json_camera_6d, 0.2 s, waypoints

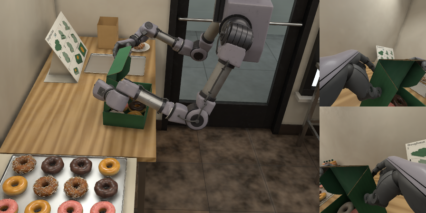R -203 -248 1859, -10 91 -40, -94 -22 -27, 26, tips 14 18 124, 23 75 125, 5 43 74, -11 40 66, -27 37 59. L -235 -88 1625, 10 -4 99, 89 45 -7, 26, tips 14 -18 124, 23 -75 126, 5 -43 74, -11 -40 66, -27 -38 60. Base. Camera 1922, 5 -82 -57
{"right": {"position": [-0.203, -0.248, 1.859], "rotation": [0.329, -0.345, -0.879, -0.939, -0.216, -0.267], "gripper": 0.026, "thumb": [0.014, 0.018, 0.124], "index": [0.023, 0.075, 0.125], "middle": [0.005, 0.043, 0.074], "ring": [-0.011, 0.040, 0.066], "little": [-0.027, 0.037, 0.059]}, "left": {"position": [-0.235, -0.088, 1.625], "rotation": [0.445, -0.892, -0.076, 0.890, 0.450, -0.071], "gripper": 0.026, "thumb": [0.014, -0.018, 0.124], "index": [0.023, -0.075, 0.126], "middle": [0.005, -0.043, 0.074], "ring": [-0.011, -0.040, 0.066], "little": [-0.027, -0.038, 0.060]}, "base": [0.000, 0.000, 0.000]}

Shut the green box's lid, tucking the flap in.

{"right": {"position": [-0.182, -0.238, 1.861], "rotation": [0.458, -0.318, -0.830, -0.877, -0.312, -0.365], "gripper": 0.015, "thumb": [0.016, 0.028, 0.123], "index": [0.023, 0.066, 0.124], "middle": [0.005, 0.043, 0.072], "ring": [-0.011, 0.040, 0.063], "little": [-0.027, 0.037, 0.057]}, "left": {"position": [-0.213, -0.080, 1.629], "rotation": [0.565, -0.820, -0.094, 0.823, 0.568, -0.007], "gripper": 0.015, "thumb": [0.016, -0.023, 0.124], "index": [0.022, -0.070, 0.125], "middle": [0.005, -0.043, 0.073], "ring": [-0.011, -0.040, 0.065], "little": [-0.027, -0.038, 0.058]}, "base": [0.000, 0.000, 0.000]}
